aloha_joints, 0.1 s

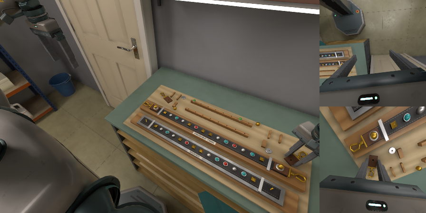R joints 74 68 -82 84 -95 83 -125, 586 -571 25, 0 0 -100, 64 76 0, 32. L joints 119 73 -84 124 -63 112 -123, 402 396 334, 0 0 -100, 0 100 0, 128. Torso joints 711. Base. Camera 118 -285 666, 54 39 -74, 51 -86 -8
[2.069, 1.271, -1.465, 2.166, -1.096, 1.951, -2.147, 1.00, 1.293, 1.194, -1.423, 1.459, -1.659, 1.447, -2.178, 0.25, 0.711, 0.000, 0.000, 0.000]

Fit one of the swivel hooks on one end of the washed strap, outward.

[2.069, 1.272, -1.465, 2.166, -1.096, 1.951, -2.147, 1.00, 1.331, 1.206, -1.404, 1.477, -1.648, 1.503, -2.105, 0.00, 0.711, 0.000, 0.000, 0.000]
